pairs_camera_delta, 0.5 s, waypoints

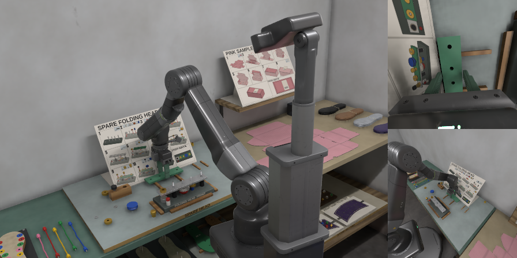R -135 198 1735, 7 92 39, 55 29 -79, 52. Base. Camera 1699, -7 -92 -39

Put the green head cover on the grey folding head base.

position x=+0 y=+1 z=+0 rotation rx=+0.2 ry=-0.8 rz=-0.2 grip=-14 | base forward=+0 left=+0 turn_left=+0.0
